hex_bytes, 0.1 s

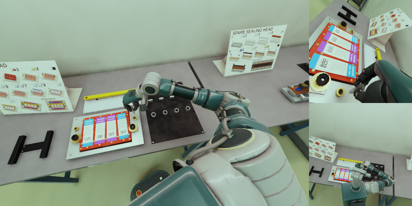R -116 559 336, 0 100 0, -99 0 13, 4, tips 16 38 124, 24 57 125, 6 57 125, -10 43 56, -22 41 51. Base. Head -30 56. Camera 1541, 0 83 56, 100 0 0

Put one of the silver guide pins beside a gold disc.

81D7F1804800800800FFF800800800800800800800800800800800800800800800800800800800800
